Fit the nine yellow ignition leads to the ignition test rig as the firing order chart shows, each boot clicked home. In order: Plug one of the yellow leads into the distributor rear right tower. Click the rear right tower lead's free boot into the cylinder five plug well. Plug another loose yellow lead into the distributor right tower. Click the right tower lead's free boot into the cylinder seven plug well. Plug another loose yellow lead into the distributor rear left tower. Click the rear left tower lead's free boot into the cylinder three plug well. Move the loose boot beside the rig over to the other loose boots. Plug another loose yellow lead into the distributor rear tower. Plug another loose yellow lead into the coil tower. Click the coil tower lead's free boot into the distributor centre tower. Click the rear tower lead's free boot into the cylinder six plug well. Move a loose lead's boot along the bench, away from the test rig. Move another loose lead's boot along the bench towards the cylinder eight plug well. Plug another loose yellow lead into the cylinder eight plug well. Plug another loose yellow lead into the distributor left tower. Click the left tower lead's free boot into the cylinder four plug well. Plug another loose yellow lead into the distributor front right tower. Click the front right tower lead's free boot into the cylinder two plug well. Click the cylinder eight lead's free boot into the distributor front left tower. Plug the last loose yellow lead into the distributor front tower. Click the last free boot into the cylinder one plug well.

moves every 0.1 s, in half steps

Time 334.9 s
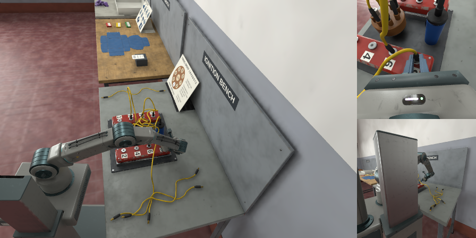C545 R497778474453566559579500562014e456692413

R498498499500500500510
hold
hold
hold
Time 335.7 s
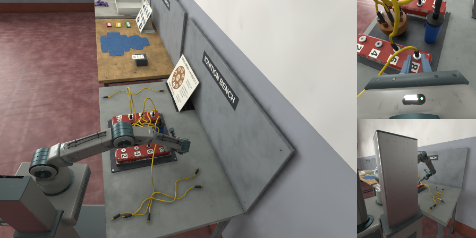C545 R500772469453566559578500562024e455690411

R547462440483480484500
R561472420471464472500
R570484409464448457500
R576494405465436447500
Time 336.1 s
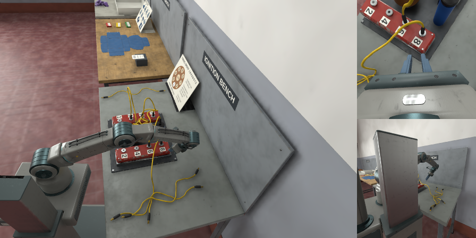C545 R513765453457584533560499580024e456692413

R577500412469428442500
R578502426477422439500
R577506441487420437500
R574508457495418438500
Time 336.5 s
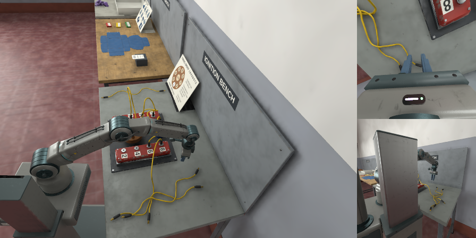C545 R531766435495600502500498600024e452685416

R572512473506418439500
R567516489516418441500
R563524502523418445500
R559532516531418451500e531532374
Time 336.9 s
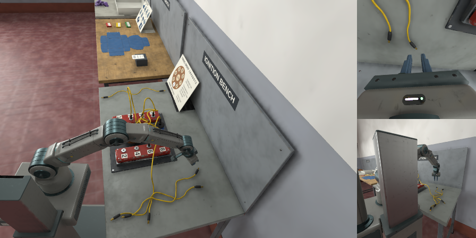C545 R545770434529593523441499581024e451677404

R554548520535424457500
R551562514535434466500
R535568509528452477500
R518566504517476488500
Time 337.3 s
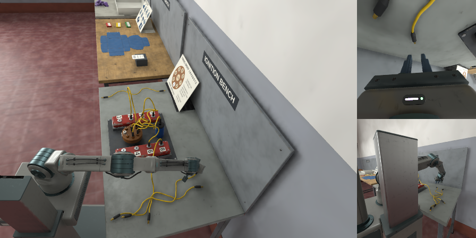C545 R554784436530578555413500549024e460700380

R503546503
R499522502
hold
hold
